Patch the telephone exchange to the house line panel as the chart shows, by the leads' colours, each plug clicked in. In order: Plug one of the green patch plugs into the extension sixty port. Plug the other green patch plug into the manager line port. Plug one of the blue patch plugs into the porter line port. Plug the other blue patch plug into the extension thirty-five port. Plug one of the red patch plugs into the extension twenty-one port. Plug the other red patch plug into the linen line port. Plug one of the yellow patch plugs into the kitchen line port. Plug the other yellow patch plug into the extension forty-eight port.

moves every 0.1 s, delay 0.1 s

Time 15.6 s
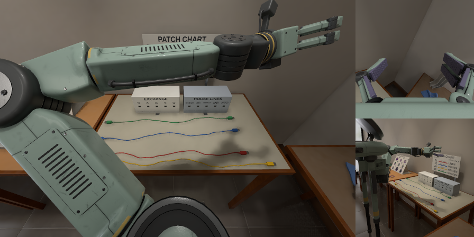C545 R573526353580502559551445433120e436532292 E500545

R444534559469464494500e501497498
R439540546470464496500e501496498
R437546532471465497500e502496499
R432547523470464496500e501497499
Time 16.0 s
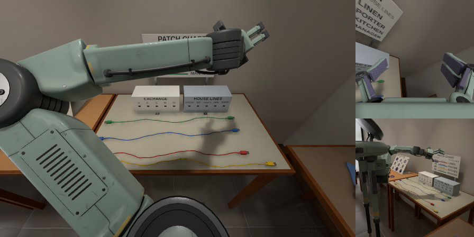C545 R547543374542532585565424497120e436532291 E500545

R422542521469460489500e498502498
R414531522471455478500e493508498
R412524520474452471500
R417522514477452471500
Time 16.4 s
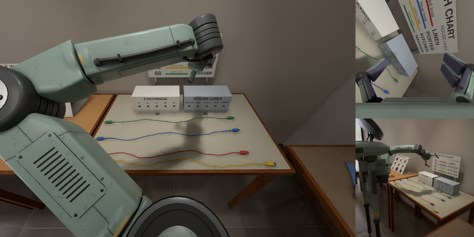C545 R510558383503564577520425562120e432535290 E500545

R424522506480454473500
R432522498482456476500
R438522492483457478500
R445521488484460481500e492514499
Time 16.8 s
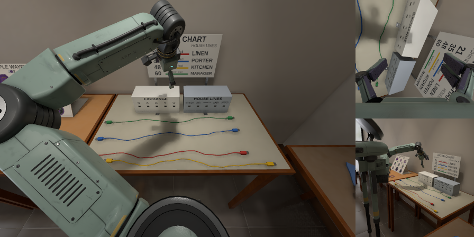C545 R480568383488586550448452570120e428541288 E500545

R453519485485464484500
R458518484486467486500
R464515483487470488500
R469513483488473490500e495510499
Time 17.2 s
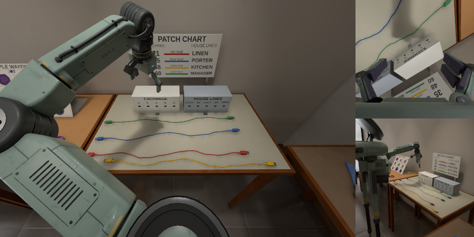C545 R461576375490597524411481541120e424546287 E500545

R475511484489476491500
R479509486490480493500
R484506488491484495500
R487505489493487496500
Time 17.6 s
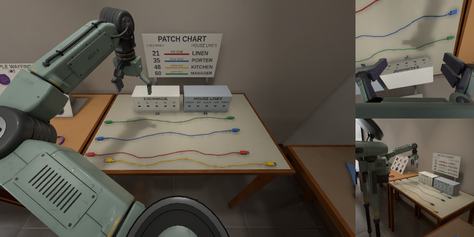C545 R452579369497600507401496512120e423549286 E500545

R490504491494490497500
R493503494496493498500
R497502497498496499500
R499501499
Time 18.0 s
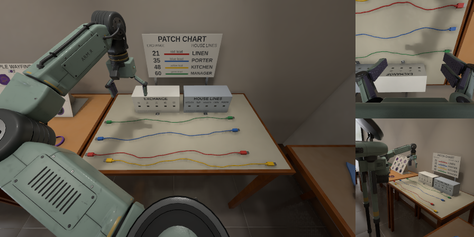C545 R448581366500600500400500501120e422550285 E500545

hold
R500500500500500500500
hold
R500500500500499500460
R496500502500495500460
R490500503500490500460e502489496
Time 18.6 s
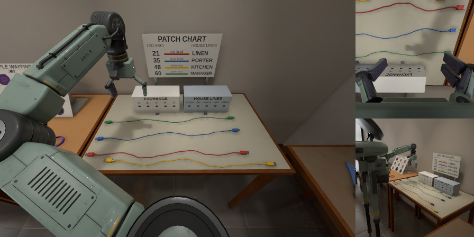C545 R448581366500600500400500499117e422550285 E500545

R480500506500481500460e503486495
R472500508500473500460e503491498
R467504510500467500460
R464510511500464500460
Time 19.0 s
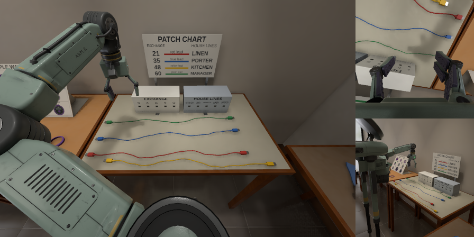C545 R438581369500600500406500466084e423546284 E500545

R462523511500462500460
R461536511501461501460e495514503
R461546512501462501500e495517503
R463548511500463501500e497519506
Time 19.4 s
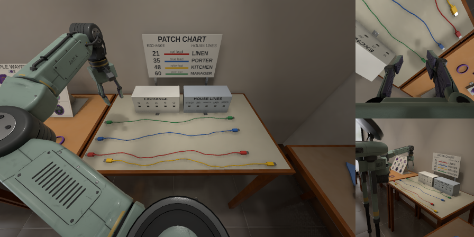C545 R421593374500600500440500420047e422552286 E500545

R466550510500465501500
R468550509501468501500
R475545508501475500500
R482538506501481501500
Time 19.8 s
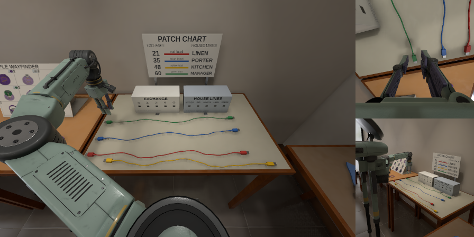C545 R407615379501600500487500401030e421563291 E500545

R489528504501489501500
R495518501500496501500
R499509500500499501500
hold
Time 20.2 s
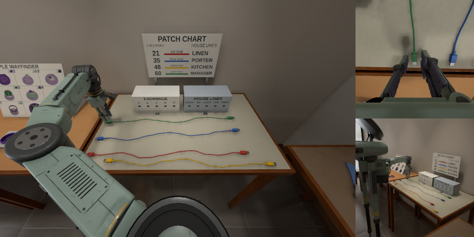C545 R402626380500600499502499400030e421568292 E500545

hold
hold
R500504501500499500500
R500510501
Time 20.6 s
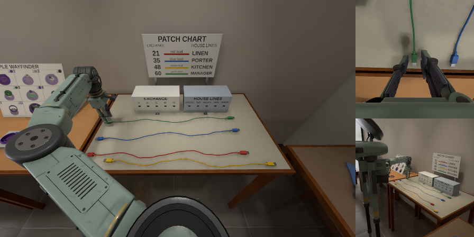C545 R402626380500600500503500400030e421568292 E500545

R501514501500499500500
R501515501500499500500
R500512501
R500508501500500500470
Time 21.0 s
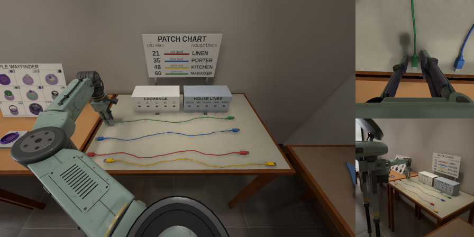C545 R403632381500600500504500400030e420572292 E500545

hold
hold
hold
hold
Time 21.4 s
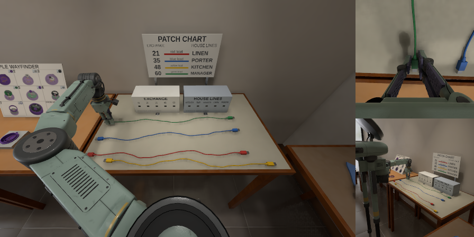C545 R403633381500600500504500400016e420572292 E500545

hold
hold
hold
hold
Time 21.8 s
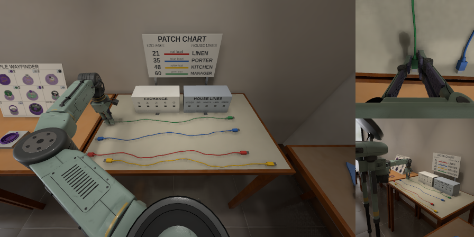C545 R403633381500600500504500400015e420572292 E500545

hold
R500493500
R501485500
R508476500500504500500
R518472501500509500500e501484498
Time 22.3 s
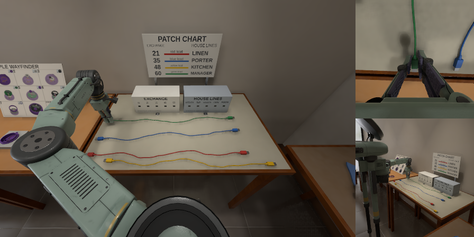C545 R404627381500600500501500400015e421569292 E500545

R533472502500517500500e502481499
R547474503500524499500
R558481504500529499500
R562488505499531500500e506493507
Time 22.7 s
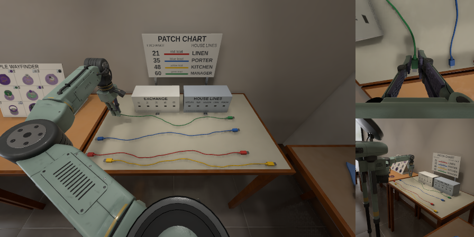C545 R423616382500600501468500405015e421563291 E500545

R565495505499533500500e508495512
R566499505499534499500e509499513
R565501505500533499500e511501517
R565500505500532499500e514501520
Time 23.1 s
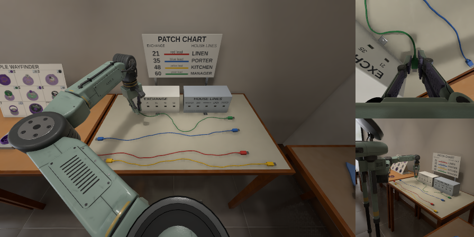C545 R452615384499600500426500433015e426562298 E500545

R564500504500532499500e516502522
R563501504500532499500e519501524
R557503504500529500500
R550506504500526500500
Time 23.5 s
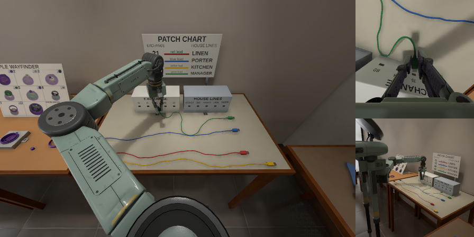C545 R479616385499600500403499474015e434562308 E500545

R541510506500521499500
R530512507500515499500
R518510507500509500500
R508508506500504500500e506501505
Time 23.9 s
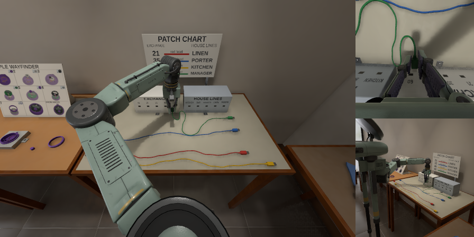C545 R493620388500600500400500499015e441566315 E500545

R502504504
R500501502
R500500501
hold
